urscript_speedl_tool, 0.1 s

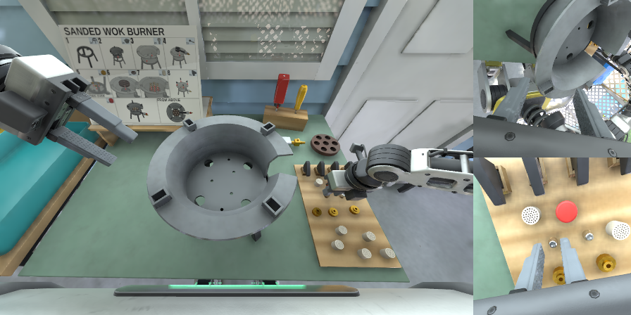R 300 460 220, 0 98 17, 100 0 -1, 23. L -198 194 173, 64 75 -16, 76 -61 22, 58. Base. Head 0 52. Camera 496, 0 79 62, 100 0 0

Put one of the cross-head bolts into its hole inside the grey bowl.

speedl(in_tool([-0.009, 0.003, 0.051, 0.00, 0.00, 0.00]), a=5) # right
rq_move(203) # right
speedl(in_tool([0.000, 0.000, 0.000, 0.00, 0.00, 0.00]), a=5) # left
rq_move(120) # left
set_base([0.000, 0.000, 0.00])
set_head([0.00, 0.00])
